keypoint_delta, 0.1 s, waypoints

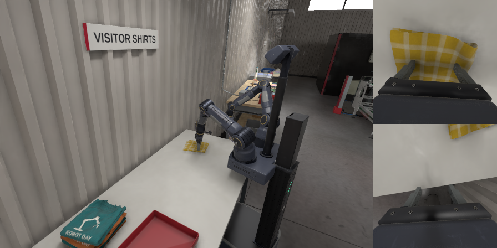R 389 749 1717, -15 99 8, -87 -17 46, 70. L 150 875 1569, 0 100 0, -19 0 -98, 100. Base. Camera 889, 2 39 92, 100 -4 0

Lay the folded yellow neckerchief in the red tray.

R502499499500500500500500500 L503502498500500500500500500 B466490499
